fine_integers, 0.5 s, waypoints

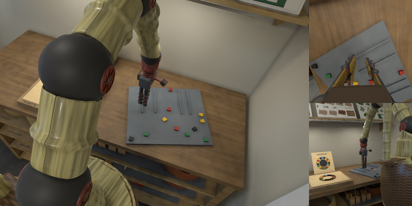R 621 127 953, 0 2 -100, 100 9 0, 32. Base. Camera -10 -185 1768, 60 24 -76, 49 -86 11
62097,12696,95301,-21052,-23128,-155,3193,0,0,0

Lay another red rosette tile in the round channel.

67156,1859,93730,-18819,-25088,-54,3194,-2,-1,-1
